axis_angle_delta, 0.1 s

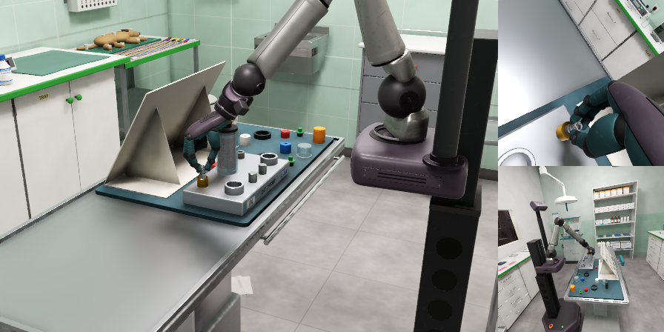R 487 253 105, 1 0 -100, 90 45 1, 5, tips 15 35 124, 24 56 126, 6 55 124, -10 43 56, -22 42 51. Base. Camera -77 1448 635, 32 -87 -37, -94 -35 0

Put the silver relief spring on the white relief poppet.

position: 0.0 0.0 0.0; rotation: -0.11 0.11 0.99 0.5; gripper: 0.0; thumb: 0.0 0.2 0.0; index: 0.0 -0.1 0.0; middle: 0.0 -0.1 0.0; ring: 0.0 0.0 0.0; little: 0.0 0.0 0.0
base: 0.0 0.0 0.0
